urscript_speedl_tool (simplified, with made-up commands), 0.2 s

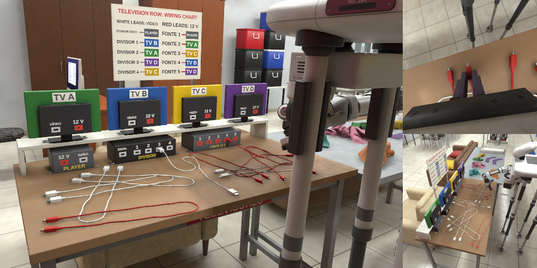R 409 431 1236, 23 88 -43, -89 1 -46, 12. Base. Camera 467, 1 25 97, 100 -3 0

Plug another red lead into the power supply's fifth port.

speedl(in_tool([-0.003, 0.006, -0.173, -0.49, 0.00, 0.82]), a=5)
rq_move(255)
set_base([0.000, 0.000, 0.00])
